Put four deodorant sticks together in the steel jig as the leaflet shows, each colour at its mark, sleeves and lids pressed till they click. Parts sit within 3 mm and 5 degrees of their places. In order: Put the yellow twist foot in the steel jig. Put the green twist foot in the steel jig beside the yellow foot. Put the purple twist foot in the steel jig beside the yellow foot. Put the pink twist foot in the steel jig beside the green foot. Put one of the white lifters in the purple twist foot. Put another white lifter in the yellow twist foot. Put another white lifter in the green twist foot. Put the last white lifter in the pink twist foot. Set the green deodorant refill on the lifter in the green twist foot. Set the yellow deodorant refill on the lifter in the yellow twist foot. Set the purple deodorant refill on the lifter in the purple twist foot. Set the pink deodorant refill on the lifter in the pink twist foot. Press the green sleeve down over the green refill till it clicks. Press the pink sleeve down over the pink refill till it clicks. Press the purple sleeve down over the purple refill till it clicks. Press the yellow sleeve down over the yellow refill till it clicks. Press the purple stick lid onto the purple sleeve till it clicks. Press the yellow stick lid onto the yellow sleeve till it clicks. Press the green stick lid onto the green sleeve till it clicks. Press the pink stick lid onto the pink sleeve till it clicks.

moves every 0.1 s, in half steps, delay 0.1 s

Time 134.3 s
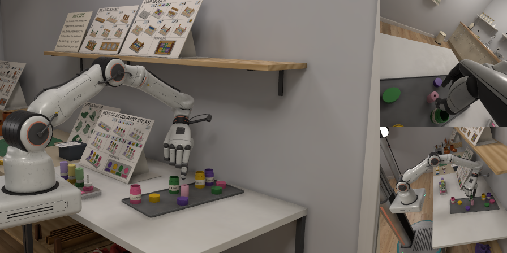C511 R494628693500600497493497400023t521535676i522598678m509561605r486557594l470555584e428528656

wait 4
R498498498
hold
hold
hold
R502520498500498502500
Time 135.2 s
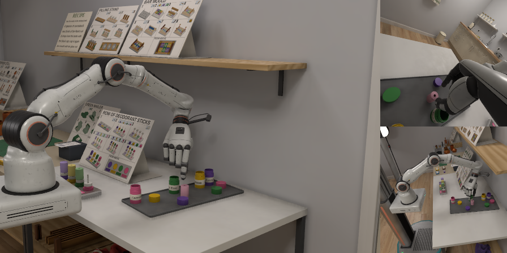C511 R494628693500600497493497400023t521535676i522598678m509561605r486557594l470555584e428528656

R504542498
R504554498
R502550498
R500536496
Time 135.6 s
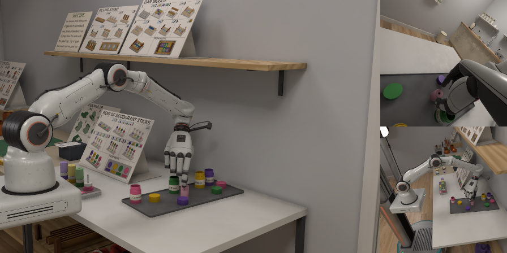C511 R495638693499600497494497400023t521535676i522598678m509561605r486557594l470555584e430532657

R500522498
R498508498
hold
R500498498
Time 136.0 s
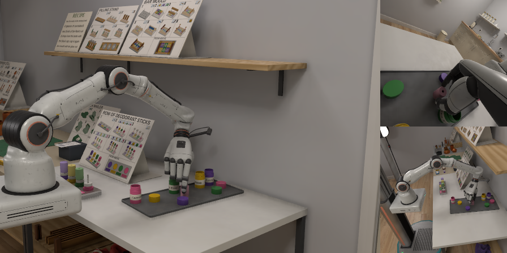C511 R495642693500600497494497400023t521535676i522598678m509561605r486557594l470555584e430535658

hold
Rt501502500i500496499
Rt501505500i500494499
Ri500494500
Rt500504500
Rt500503500i500496500
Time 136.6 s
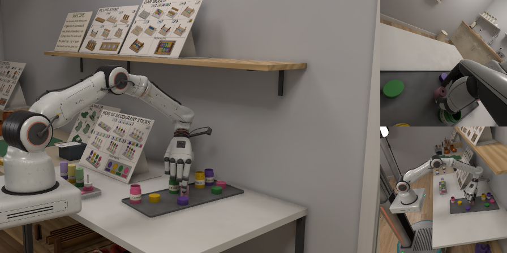C511 R495642693500600497494497400017t522539676i522593678m509561605r486557594l470555584e430535658

Rt499504500i500495500
Rt500501500i500498500
Rt500504499i500495499m499501499r500500499l500500499
Rt501508498i501491497m500500496r500500496l501500496
Rt501510498i501490497m500500495
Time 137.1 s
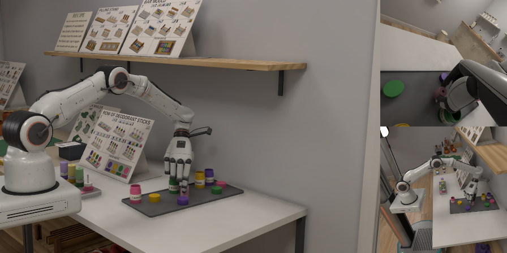C511 R495642693500600497494497400015t521541677i522591678m509562604r486557593l470555584e430535658

R500494498t501511497i502489497m500500495r500500496l501501496
R500472498i501490498m500500495r500500496l501501496
R496444498m500500496r500501496
R482422497m500500496r500501496l500501497
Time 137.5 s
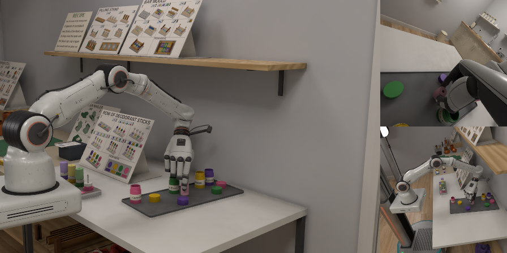C511 R495638693500600497494497400013t522542676i522590678m509562598r486557588l470556578e430534658

R462418498m500500496r500501496l500501497
R432440502500500500500
R404468503i502489497m500500496r500501496l500501497
R388484502
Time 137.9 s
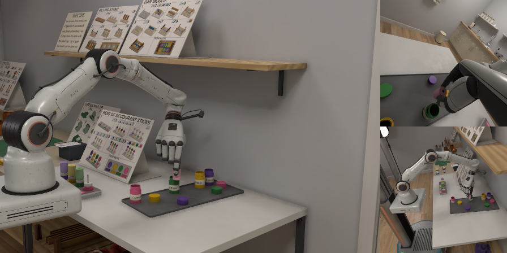C511 R484624694500600498494498400013t522542676i521590678m509562594r486558583l470557575e423521654

R388488502t500510498m500501497r500501497l500501498
R390490502m500501497r499502498l500501499
R388490502
R388490502
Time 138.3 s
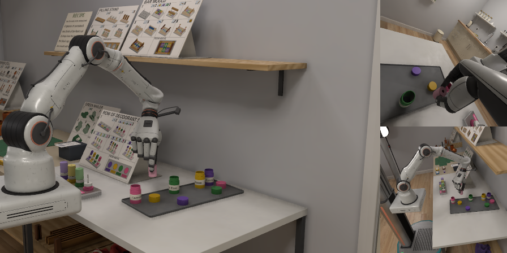C511 R460622695501600498494498400014t522541676i522590678m510563589r486559580l469559572e411510652

R388490502
R390492502
R390490504
R388490504
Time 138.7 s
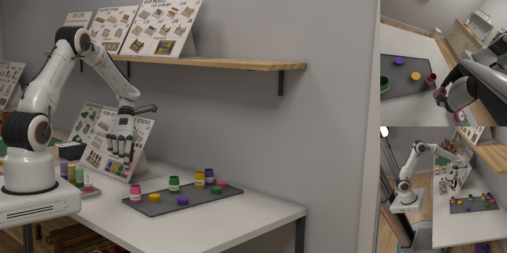C511 R435620696501600498494498400014t522541677i522590678m510563589r486560580l469559572e400503651

R390490502
R392490502
R392490502
R406494501
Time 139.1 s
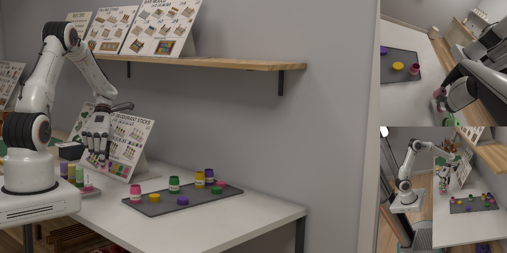C511 R411618698501600498494498400014t521541677i522590678m510563589r486560580l469559572e390499649

R426498502
R454508501
R480516499
R496512498
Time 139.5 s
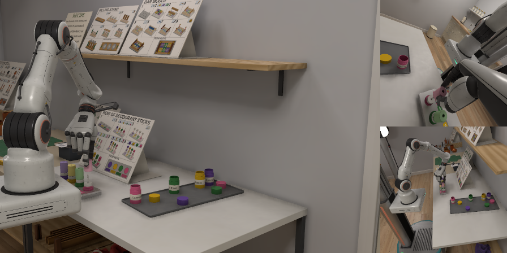C511 R398619698500600497494497400014t521541677i522590678m510563589r486560580l469559572e383498649

hold
hold
hold
hold
R500506500
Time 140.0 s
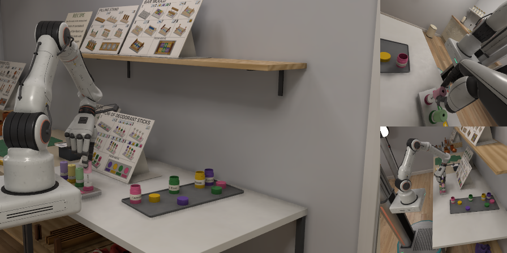C511 R397620698499600497494497400014t521541677i522590678m510563589r486560580l469559572e383498649

R500516500
R500528500498500500500
R500534498
R500536498
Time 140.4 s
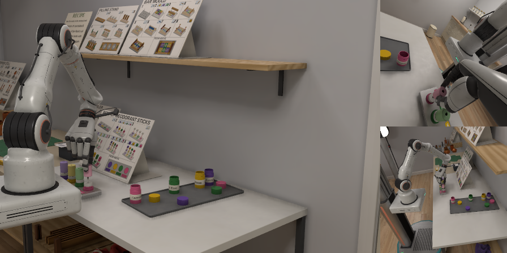C511 R397625699499600496494496400014t521541677i522590678m510563589r486560580l469559572e384500652

R500530498
R500516498
hold
R500498496502500500500
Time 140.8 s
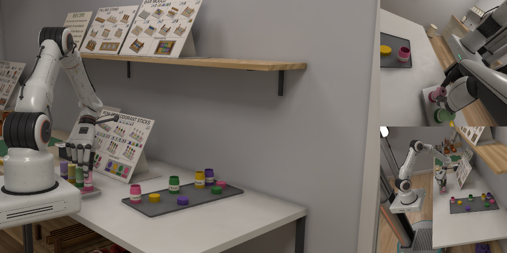C511 R397631699499600496494496400014t521541677i522590678m510563589r486560580l469559572e384503655

hold
R500498498
Rt501508498i501492498m500501500r500501499
R500500498t500503499i500497499m500501500
Rt500499500i500501500m500499500r500499500
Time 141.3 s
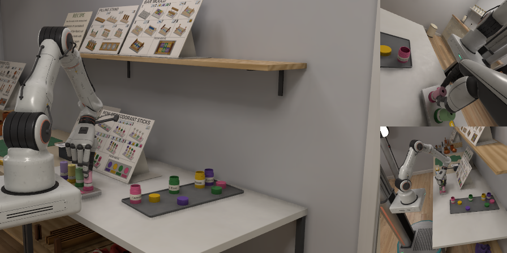C511 R397631699499600497494497400014t522541676i522590678m510564589r486560580l469559572e384503655

R500500498t500499500i500501500m500499500r500499500
Rt500498500i500502500
R500496498t500498500i500502500
R502490498t500494500i500507500m500500503r500500502l500499502
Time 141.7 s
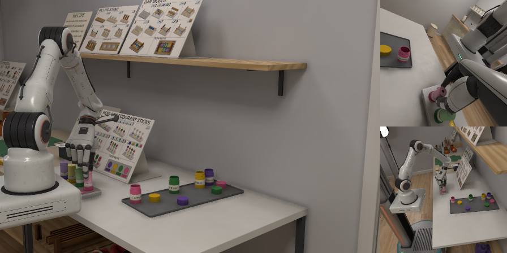C511 R397631699499600497494497400017t521539677i522592678m510563589r486559580l469559572e384503655

R508476498t500491500i500510500m500499506r500499502
R520462499t500493500m499499508r500498508l501497507
R550464503t500497500m499500509l501499504
R580478506500498500500m499500509l501498508
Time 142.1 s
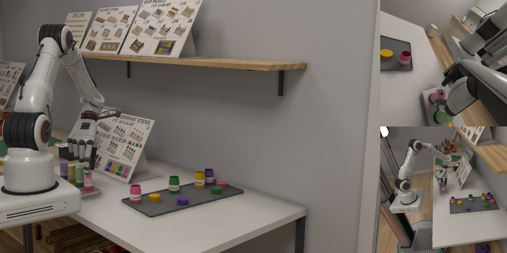C511 R401625699499600497494497400030t521531677i522602678m509562596r486558585l469557577e385501653

R599494506m500500508r500500503
R603500506500498498500r500500503l501499505
R601502506r500500503
R598502505500498498500r500500503l501500502
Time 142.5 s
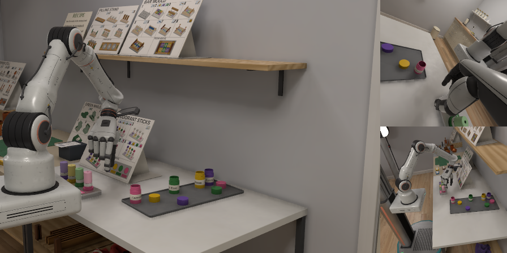C511 R422623701499600497495497400030t521531677i522603678m509562605r486557590l469556583e393503653

R603504506500496498500r500500503
R601504506m500500501
R599504506502498496500
R601502506502496496500
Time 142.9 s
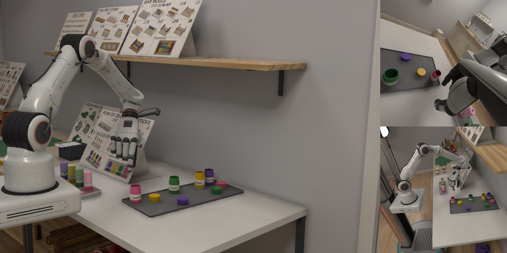C511 R447624702499600497497497400030t521531677i522603678m509561605r486557593l470555585e405510657

R599502506
R601502506502498498500
R598504505502498498500
R594506505
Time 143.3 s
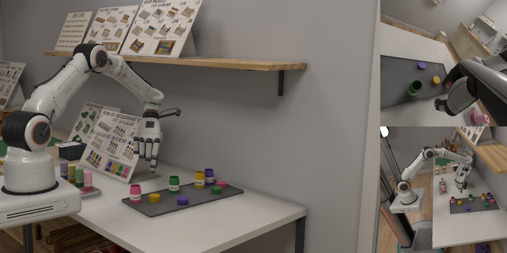C511 R466625704499600497499497400030t521531677i522603678m509561605r486557593l470555585e412517658

R580508506502498498500
R562510503
R538512500502498496500
R516514501
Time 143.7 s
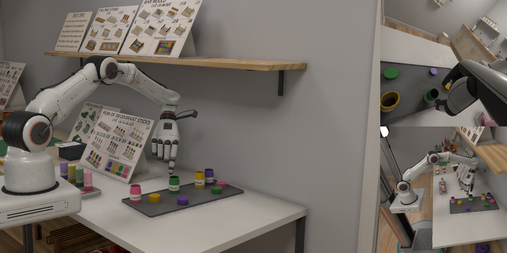C511 R482627705499600497500497400030t521531677i522603678m509561605r486557593l470556585e421527660

hold
hold
hold
R502516496
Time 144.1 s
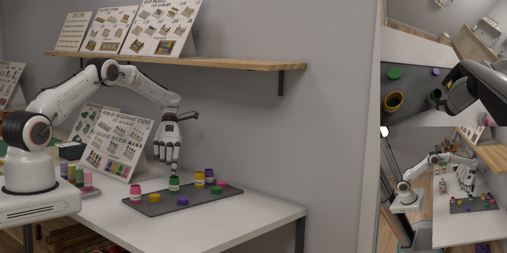C511 R483628705500600498500498400030t521531677i522603678m509561605r486557593l470556585e422529661

R504536494
R502546494
R500540496
R500528498
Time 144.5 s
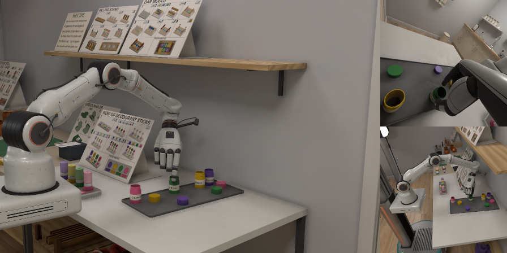C511 R484636705500600498500498400030t521531677i522603678m509561605r486557593l470556585e423531662

R500516498
R500506498
hold
hold
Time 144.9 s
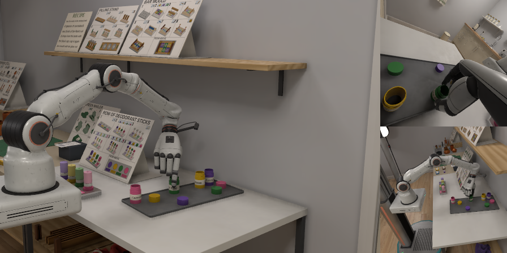C511 R484640705501600498500498400030t521531677i522603678m509561605r486557593l470556585e424534663

hold
Rt500505500i499494500
hold
Rt500505500i500493500
Rt500504500i500493499
Rt500504500i500496499
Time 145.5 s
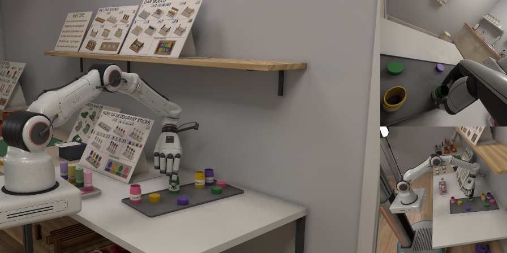C511 R484640705501600498500498400023t521535677i521598679m509561605r486557593l470556585e424534663

Rt501508498i501490497m500500498r500500499l500500499
Rt501517495i502482495m500500496r500500496l501500496
Rt502525493i504475493m500499495
R490490499m500500495r500500496l501501496
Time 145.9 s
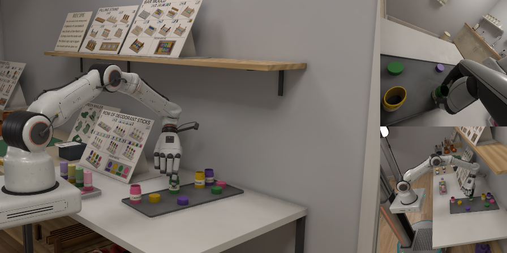C511 R484640705501600498500498400021t522536676i521595678m509562604r486557592l470556584e424534663

R472478498m500500495r500500496l501501496
R446468501m500500495r500500496
R424464502m500500496r500501496l500501497
R408464503m500500496r500501496l500501497
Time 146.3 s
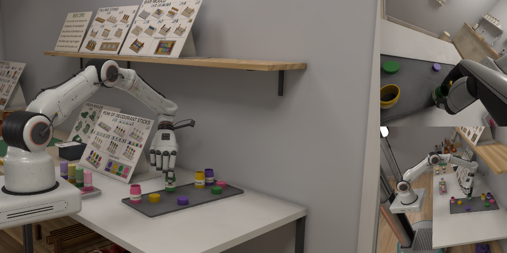C511 R478636705501600498500498400020t521537676i522594678m509561597r486557587l470557578e420528662

R402464501m500500496r500501496l500501497
R404466501m500500496r499501496l500501497
R404468501
R402468501m500502498r499502498l500501498
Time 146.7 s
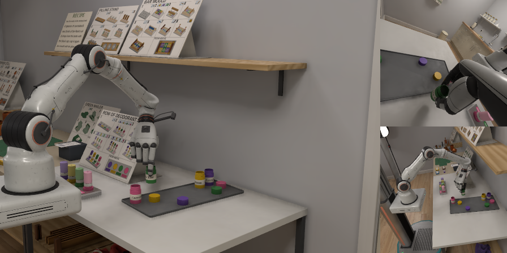C511 R455628706502600499500499400020t521537676i522594678m509561592r486558581l469558574e407514659

R402468501
R402468503
R402470503t503525493m500501499r500502499
R402470503
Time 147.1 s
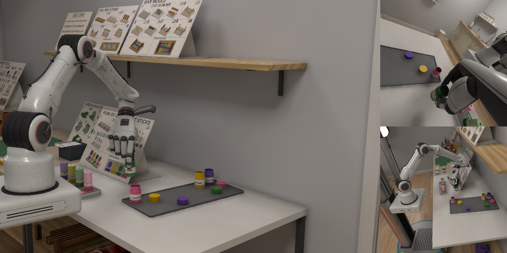C511 R436622707501600499500499400021t521537676i522594678m509563590r486560580l469559573e399508657

R402470501
R402470501
R402470501
R402474503
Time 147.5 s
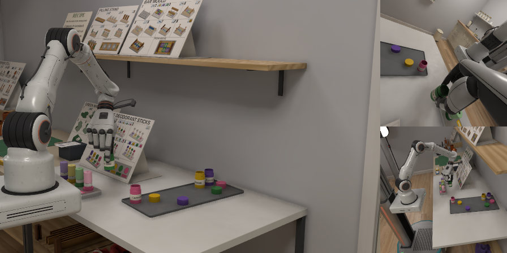C511 R414616709501600498500498400021t522537676i522594678m509564589r486561580l469559573e389503654

R404480503
R412490503
R428500502
R450510499
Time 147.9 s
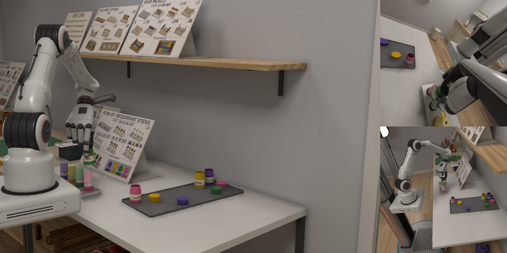C511 R394612710501600498500498400021t522537676i522594678m509564589r486561580l469559573e381501653

R474514499
R490512499
hold
R502500498
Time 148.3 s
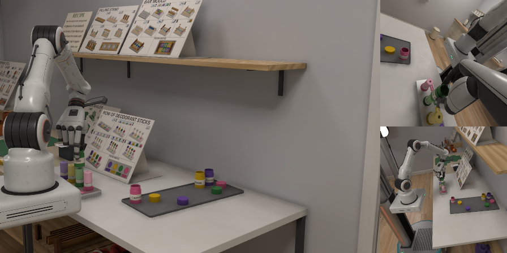C511 R386615710501600498500498400021t522537676i522594678m509564589r486561580l469559573e378502654

hold
hold
hold
R498506498t504532490i504469489
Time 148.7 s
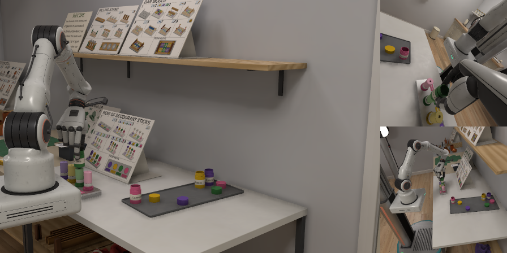C511 R386615710500600498500498400021t522537676i522594678m509564589r486561580l469559573e378502654

R498514500500500502500t504534489i504467488
R500520500t504535489i505466488
R502526498
R500540498
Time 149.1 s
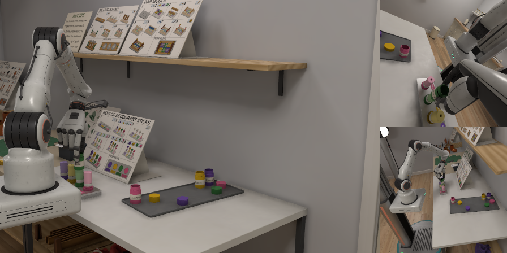C511 R386619711499600498500498400020t523537676i521594678m509564589r486561580l469559573e378503656

R500552498
R500554498
R500544498
R500532498
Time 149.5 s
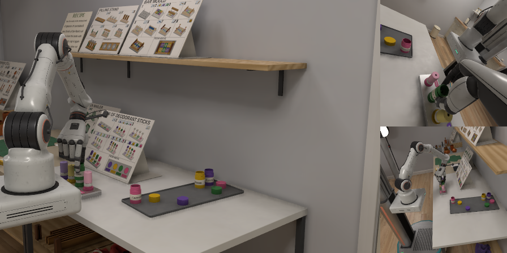C511 R386630711499600497500497400020t523538676i522594678m509564589r486561580l469559573e378507660

R502522498
R500516498
R500520496
Rt502534489i505464487
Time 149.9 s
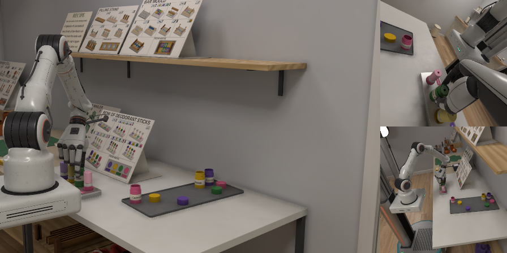C511 R386634711500600498500498400020t523538676i522594678m509564589r486561580l469559573e378509662

hold
R502518498
hold
R500516498t502526493i503473492
R502508498t501509498i501490498
R502500498t500499500i501500500
R502500496t500499500i501501500
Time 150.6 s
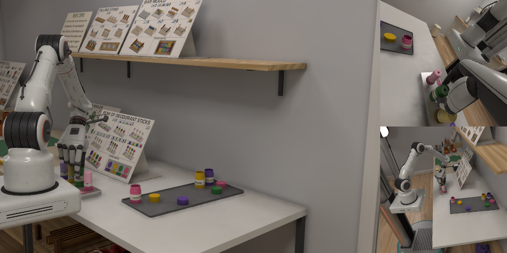C511 R386634711499600498500498400020t522538676i522595678m509564589r486561580l469559573e378509662

Rt500498500i500501500
Rt500498500i500502500
R500496498t500495500i500505500m500499502r500499502l500499502
R500494498t500495500i500505500m500499508r500500505l501498505
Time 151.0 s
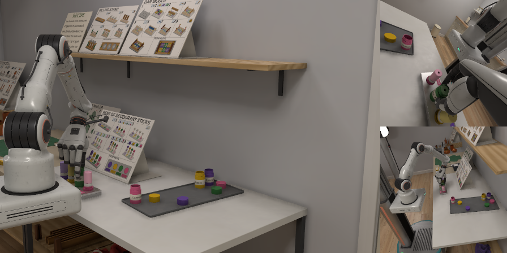C511 R386634710499600498500498400025t522535676i522597678m509564589r486561580l469559573e379509662

R500490498502500500500i499503500m500497511r500498505l500498504
R500470498t500499501m500498510r500497509l501498508
R502446498m499500508
R516428491m500500503r500501505l501499506
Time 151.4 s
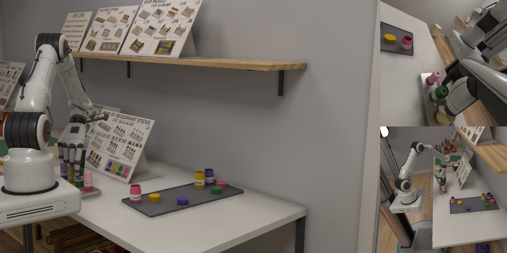C511 R386631710499600499500499400030t522530676i522602678m509561600r486559586l469556578e379507660

R533426480m500501503r500500503
R560454463r500500503
R583490449m500501502r500499502
R593512445
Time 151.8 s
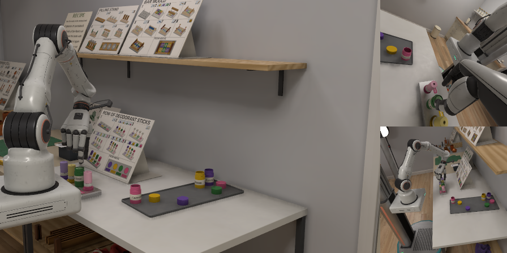C511 R393617706499600500500500400030t522531677i522602678m509562604r486558592l470555584e381500652

R593516447r500500501
R595516445
R595514445
R593514445
